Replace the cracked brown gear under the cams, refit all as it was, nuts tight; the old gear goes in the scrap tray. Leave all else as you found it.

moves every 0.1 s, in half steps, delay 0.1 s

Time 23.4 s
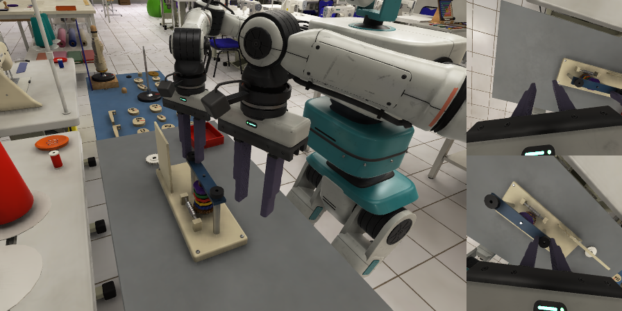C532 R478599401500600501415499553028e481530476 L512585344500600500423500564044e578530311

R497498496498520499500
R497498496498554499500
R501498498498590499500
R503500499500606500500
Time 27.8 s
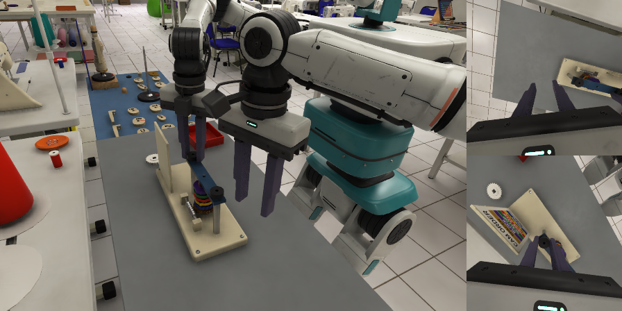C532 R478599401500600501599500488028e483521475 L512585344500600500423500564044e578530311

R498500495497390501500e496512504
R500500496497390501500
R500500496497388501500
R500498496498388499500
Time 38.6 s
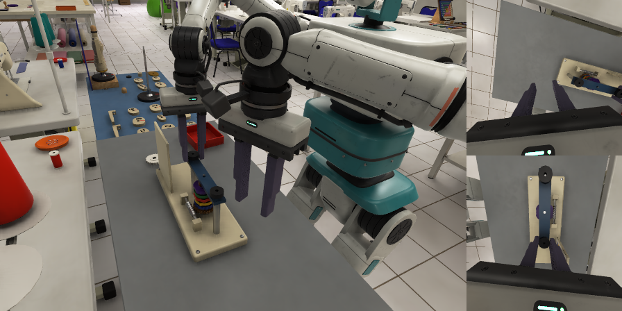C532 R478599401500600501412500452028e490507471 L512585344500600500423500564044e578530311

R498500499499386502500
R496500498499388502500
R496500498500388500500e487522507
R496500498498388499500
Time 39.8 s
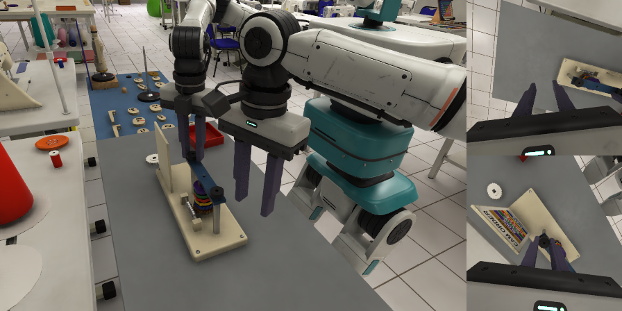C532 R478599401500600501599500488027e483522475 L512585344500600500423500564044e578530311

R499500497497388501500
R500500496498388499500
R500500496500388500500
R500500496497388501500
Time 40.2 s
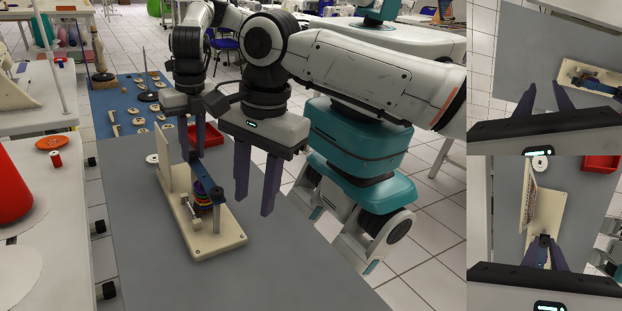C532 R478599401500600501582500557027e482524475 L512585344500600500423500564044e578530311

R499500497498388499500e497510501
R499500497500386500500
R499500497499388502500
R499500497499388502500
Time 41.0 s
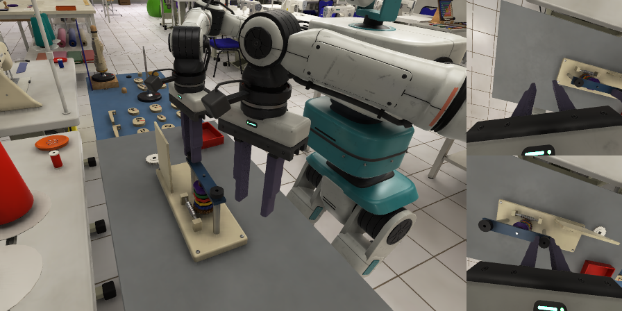C532 R478599401500600501434500576027e480530476 L512585344500600500423500564044e578530311

R499500497500476500500
hold
hold
R499500497497508501513
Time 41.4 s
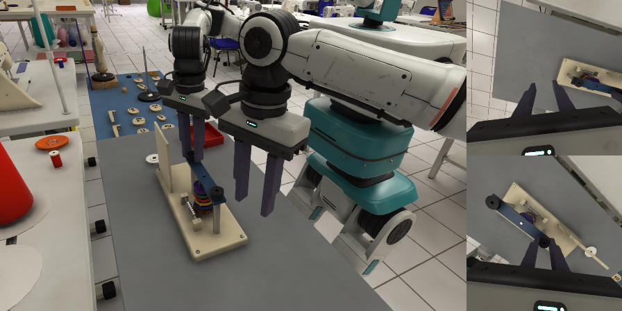C532 R478599401500600501415500553027e481530476 L512585344500600500423500564044e578530311

R499500497497520501500
R499500497500554500500
R500500500500590500500
R502500501500606500500
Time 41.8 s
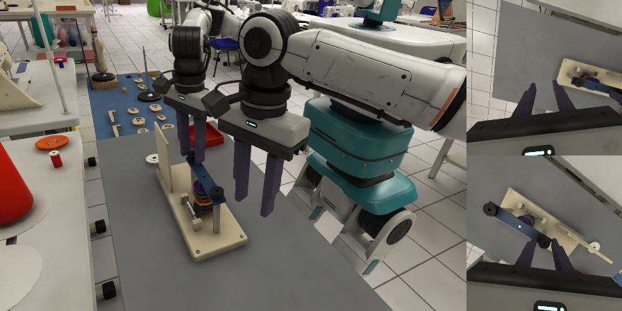C532 R478599400500600500427500569040e481530476 L512585344500600500423500564044e578530311

R501500503498610499500
R500500500498610499500e504484502
R500500500501610498500
R500498500501608498500
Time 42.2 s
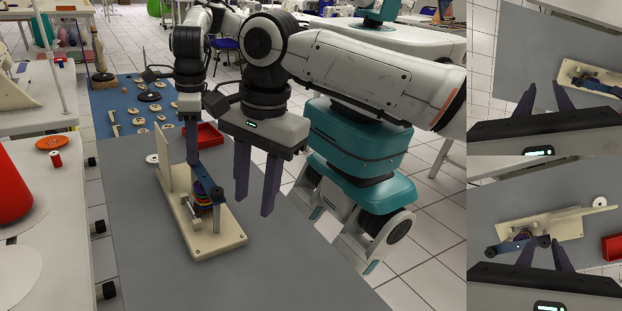C532 R478599401500600500510500600040e481526476 L512585344500600500423500564044e578530311

R500500500500608500500
R500500500498610499500e504482500
R500500500498610499500
R500500500500608500500
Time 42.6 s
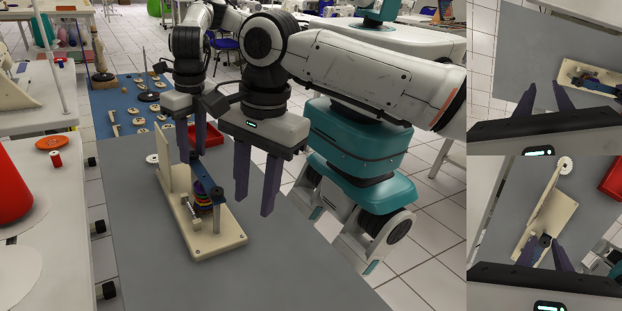C532 R478598401500600500580500560040e482523476 L512585344500600500423500564044e578530311

R500500500500608500500
R500498500500610500500
R500500500500610500500e508480497
R500500500500610500500
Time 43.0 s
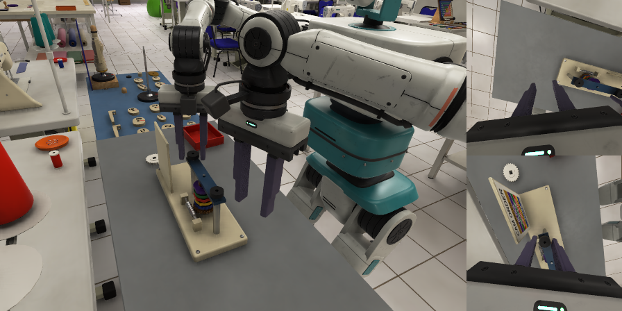C532 R478599401500600500599500483040e483520475 L512585344500600500423500564044e578530311

R500500500500610500500
R500500500498608499500
R500500500498608499500e509478496
R500500500501610498500
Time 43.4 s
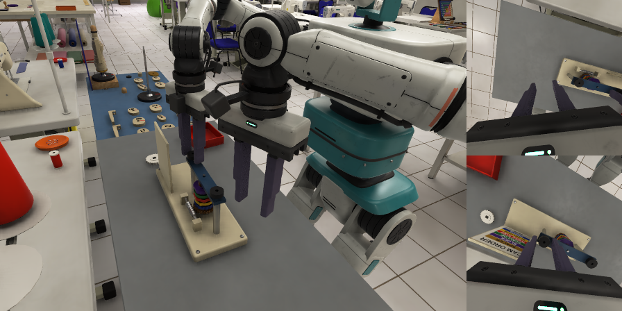C532 R478599401500600500555500416040e485516474 L512585344500600500423500564044e578530311

R500500500500610500500
R500500500500608500500
R500500500500608500500
R500500500500610500500e516474490
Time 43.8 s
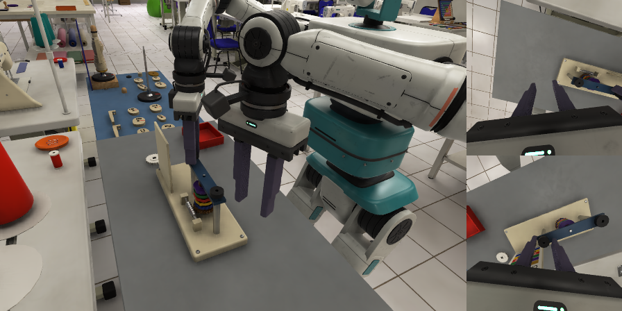C532 R478599401500600500486500401040e487513473 L512585344500600500423500564044e578530311

R500500500500610500500
R500498500501608498500
R500500500499602497460
R500500500500570500500 L500500500
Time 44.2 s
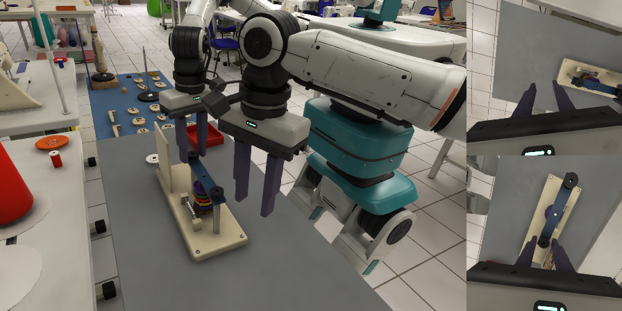C532 R478598401500600500413500451040e491507471 L512585344500600500423500564044e578530311

R500500500500526500500
R500500500500464500500
R500500500500414500500
R498500499499392502500
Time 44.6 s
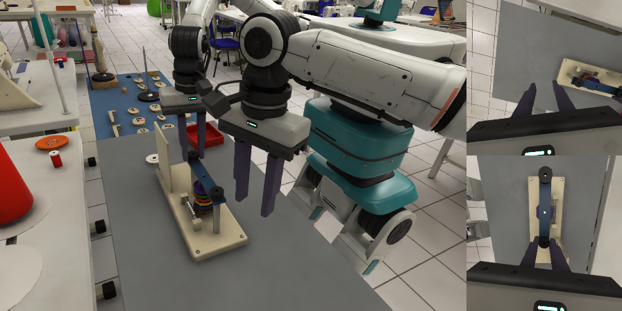C532 R478599401500600500413500451027e490508471 L512585344500600500423500564044e578530311

R498500499499388502500
R498500499500388500500e487520507
R496500498500388500500
R496500498499388502500
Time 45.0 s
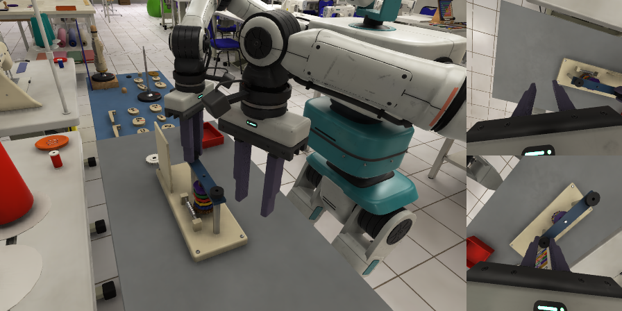C532 R478598401500600500477500403027e487513473 L512585344500600500423500564044e578530311

R496500498499388502500
R497500496499388502500
R497500496499390502500
R497500496499390502500e494516504
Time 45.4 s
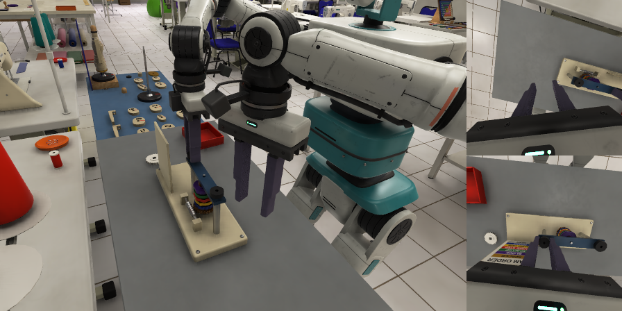C532 R478598401500600501557500418027e484518475 L512585344500600500423500564044e578530311

R497500496499388502500
R497500496499388502500
R497500496497388501500
R498500495497388501500e494514504
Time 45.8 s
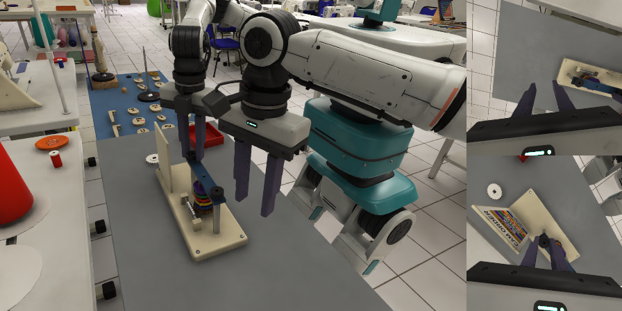C532 R478598401500600501599500487027e483522475 L512585344500600500423500564044e578530311

R500500496499388502500
R500500496499388502500
R500500496498388499500
R500500496498388499500
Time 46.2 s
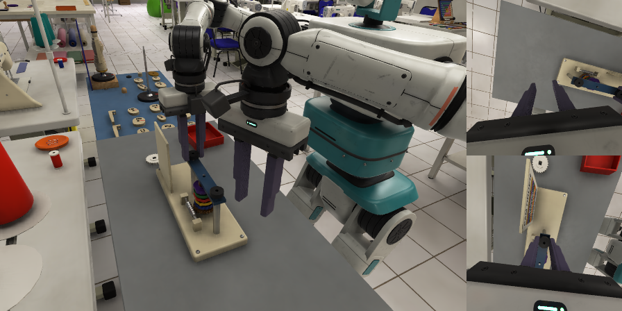C532 R478598401500600501576500565027e482525476 L512585344500600500423500564044e578530311

R500500496497388501500e497510501
R500500496497388501500
R500500496498388499500
R501500498500388500500
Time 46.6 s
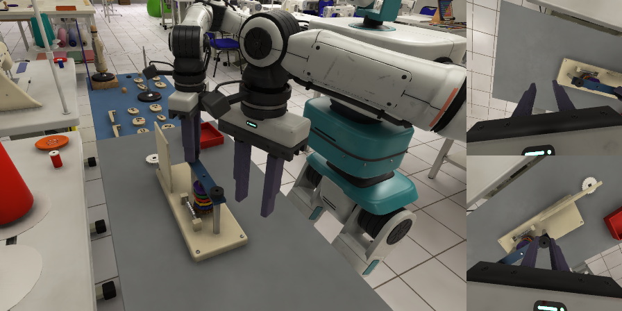C532 R478598401500600501502499600027e481528476 L512585344500600500423500564044e578530311

R501500498497388501500
R501500498499388502500e498506504
R501498498500396500500
R501494498500436500500
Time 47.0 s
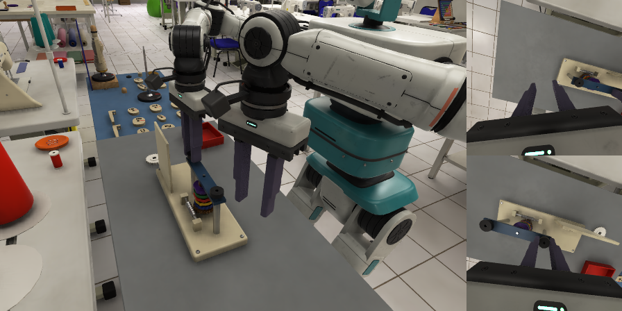C532 R478598401500600500427500569027e480530476 L512585344500600500423500564044e578530311

R500492500500478500500
hold
R500498500
R500500500500500500500
